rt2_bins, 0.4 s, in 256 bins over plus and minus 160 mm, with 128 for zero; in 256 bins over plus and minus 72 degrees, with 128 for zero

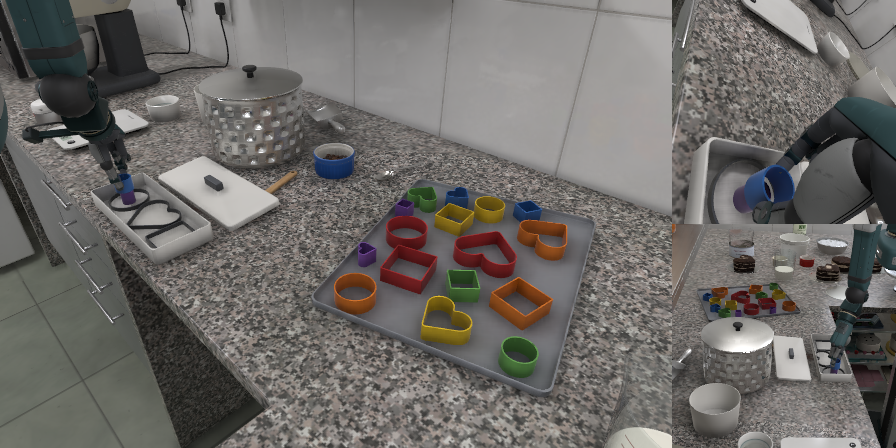R 269 417 59, 5 -3 -100, 40 92 0, 18, tips 14 24 124, 15 70 125, 7 44 68. Base. Camera 190 -519 498, 43 71 -56, 84 -53 -3

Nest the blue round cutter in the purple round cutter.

0 128 128 113 128 128 128 247 128 128 128 128 128 128 128 128 128 128 128 128
